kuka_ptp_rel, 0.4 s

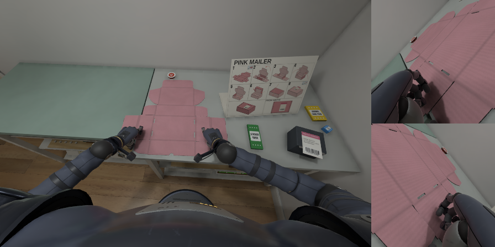R joints 19 37 -65 116 -6 -63 53, 425 -85 806, 17 -4 -98, 92 36 15, 31, tips 9 15 108, 16 79 107, 6 44 74, -10 40 66, -21 39 59. L joints -17 48 -17 117 18 -36 24, 414 266 802, 18 -3 -98, -94 30 -18, 31, tips 8 -15 107, 16 -78 108, 6 -44 74, -10 -40 66, -21 -39 59. Torso joints 760. Base. Head 4 58. Camera 119 4 1457, 53 3 -85, 6 -100 0

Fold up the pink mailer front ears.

R: PTP_REL {A1 1.30, A2 0.15, A3 -0.45, A4 1.48, A5 1.20, A6 -1.46, A7 0.19}
R: GRIP(28.6)
R: SET_thumb({thumb_x 4.7, thumb_y 0.5, thumb_z -1.4})
L: PTP_REL {A1 -0.23, A2 1.87, A3 1.05, A4 2.00, A5 3.41, A6 0.12, A7 1.20}
L: GRIP(29.0)
L: SET_thumb({thumb_x 7.1, thumb_y -1.3, thumb_z -1.4})
SET_torso({t1 1.2})
